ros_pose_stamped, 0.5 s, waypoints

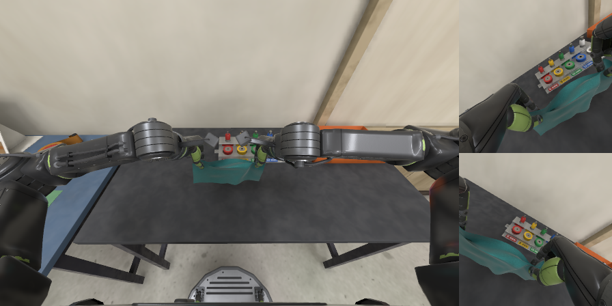R 427 -91 1015, 3 15 -99, 100 -4 2, 0, tips 16 40 123, 18 55 124, 7 45 62, -10 43 56, -22 42 51. L 426 90 1015, 1 -15 -99, -100 5 -2, 0, tips 15 -37 125, 16 -52 126, 6 -45 63, -11 -43 56, -22 -42 51. Base. Head 0 46. Camera 104 0 1396, 69 0 -72, 0 -100 0
right_pose: {position: {x: 0.4266, y: -0.0909, z: 1.0151}, orientation: {x: -0.718, y: -0.692, z: -0.062, w: 0.043}}
right_gripper: {position: 0.0000}
right_thumb: {thumb_x: 0.0159, thumb_y: 0.0402, thumb_z: 0.1235}
right_index: {index_x: 0.0175, index_y: 0.0550, index_z: 0.1242}
right_middle: {middle_x: 0.0066, middle_y: 0.0448, middle_z: 0.0623}
right_ring: {ring_x: -0.0097, ring_y: 0.0426, ring_z: 0.0557}
right_little: {little_x: -0.0217, little_y: 0.0416, little_z: 0.0508}
left_pose: {position: {x: 0.4258, y: 0.0899, z: 1.0147}, orientation: {x: 0.686, y: -0.724, z: 0.061, w: 0.048}}
left_gripper: {position: 0.0000}
left_thumb: {thumb_x: 0.0146, thumb_y: -0.0374, thumb_z: 0.1251}
left_index: {index_x: 0.0164, index_y: -0.0525, index_z: 0.1259}
left_middle: {middle_x: 0.0063, middle_y: -0.0449, middle_z: 0.0630}
left_ring: {ring_x: -0.0105, ring_y: -0.0431, ring_z: 0.0557}
left_little: {little_x: -0.0220, little_y: -0.0419, little_z: 0.0508}
base: {forward: 0.0000, left: 0.0000, turn_left: 0.000}
head: {pan: -0.001, tilt: 0.801}

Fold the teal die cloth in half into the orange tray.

right_pose: {position: {x: 0.4413, y: -0.1130, z: 1.0564}, orientation: {x: -0.704, y: -0.705, z: -0.080, w: 0.026}}
right_gripper: {position: 0.0001}
right_thumb: {thumb_x: 0.0172, thumb_y: 0.0586, thumb_z: 0.1158}
right_index: {index_x: 0.0195, index_y: 0.0388, index_z: 0.1171}
right_middle: {middle_x: 0.0066, middle_y: 0.0448, middle_z: 0.0622}
right_ring: {ring_x: -0.0101, ring_y: 0.0424, ring_z: 0.0559}
right_little: {little_x: -0.0213, little_y: 0.0417, little_z: 0.0510}
left_pose: {position: {x: 0.4374, y: 0.0698, z: 1.0565}, orientation: {x: 0.695, y: -0.714, z: 0.077, w: 0.030}}
left_gripper: {position: 0.0004}
left_thumb: {thumb_x: 0.0160, thumb_y: -0.0502, thumb_z: 0.1214}
left_index: {index_x: 0.0187, index_y: -0.0383, index_z: 0.1212}
left_middle: {middle_x: 0.0063, middle_y: -0.0450, middle_z: 0.0629}
left_ring: {ring_x: -0.0107, ring_y: -0.0434, ring_z: 0.0554}
left_little: {little_x: -0.0215, little_y: -0.0416, little_z: 0.0513}
base: {forward: 0.0000, left: -0.0001, turn_left: 0.000}
